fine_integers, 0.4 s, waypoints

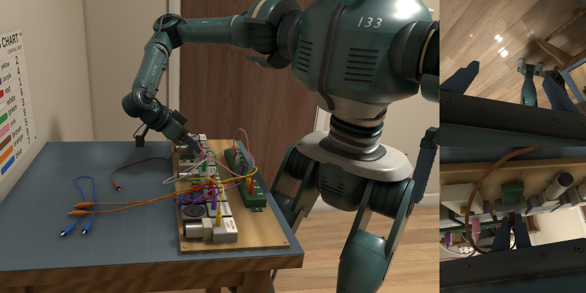R 201 -327 54, -71 29 -65, -38 -93 0, 10. L 379 334 227, 0 0 -100, 0 -100 0, 110. Base. Camera 862 368 444, -68 -63 -37, -69 72 5
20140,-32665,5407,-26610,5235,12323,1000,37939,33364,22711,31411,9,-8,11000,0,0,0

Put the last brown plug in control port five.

20152,-32662,5502,-26597,5228,12342,2500,37921,33350,22728,31411,5,-3,11000,5,-2,1
